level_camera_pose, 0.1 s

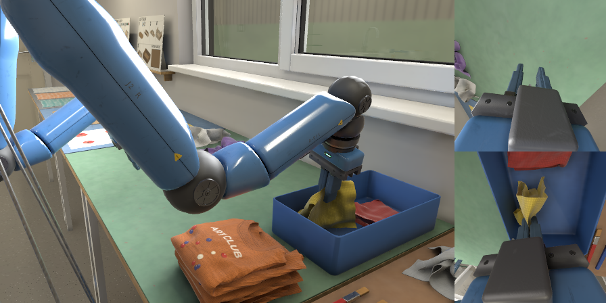R 214 328 701, -2 97 25, 54 22 -81, 6. L -248 362 991, 29 94 18, -79 34 -50, 30. Base. Camera 1209, 0 32 95, 100 0 0
R553582425498597525554522419006 L438591498529594518421534450030 B500500500

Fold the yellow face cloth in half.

R553582425498597525554522419004
